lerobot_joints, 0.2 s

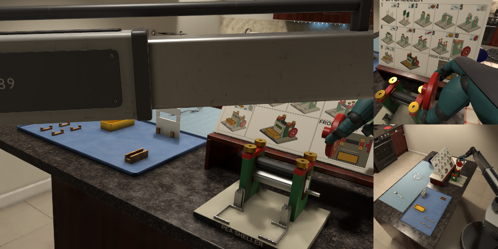R joints 38 96 260 49 -92 -32, 712 -300 205, -14 58 -80, 98 20 -3, 76, tips 15 1 122, 24 94 122, 5 91 123, -8 28 70, -16 29 62. Torso joints 702. Base. Camera 88 -541 381, 67 69 -29, 73 -68 7
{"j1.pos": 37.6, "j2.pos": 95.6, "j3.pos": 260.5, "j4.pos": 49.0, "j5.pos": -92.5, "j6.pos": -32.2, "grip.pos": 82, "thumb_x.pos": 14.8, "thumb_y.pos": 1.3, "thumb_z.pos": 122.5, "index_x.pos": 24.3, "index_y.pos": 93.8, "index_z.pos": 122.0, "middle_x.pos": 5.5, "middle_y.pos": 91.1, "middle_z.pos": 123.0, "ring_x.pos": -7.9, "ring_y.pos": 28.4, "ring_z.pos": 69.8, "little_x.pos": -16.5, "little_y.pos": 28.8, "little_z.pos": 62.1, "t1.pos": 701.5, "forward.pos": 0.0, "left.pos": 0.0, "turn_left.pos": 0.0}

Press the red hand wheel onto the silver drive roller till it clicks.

{"j1.pos": 38.7, "j2.pos": 91.7, "j3.pos": 270.3, "j4.pos": 49.5, "j5.pos": -90.1, "j6.pos": -36.4, "grip.pos": 66, "thumb_x.pos": 17.0, "thumb_y.pos": 31.1, "thumb_z.pos": 119.5, "index_x.pos": 22.5, "index_y.pos": 81.8, "index_z.pos": 123.2, "middle_x.pos": 6.3, "middle_y.pos": 79.7, "middle_z.pos": 122.1, "ring_x.pos": -8.2, "ring_y.pos": 28.3, "ring_z.pos": 67.2, "little_x.pos": -15.4, "little_y.pos": 29.2, "little_z.pos": 64.3, "t1.pos": 701.5, "forward.pos": 0.0, "left.pos": 0.0, "turn_left.pos": 0.0}
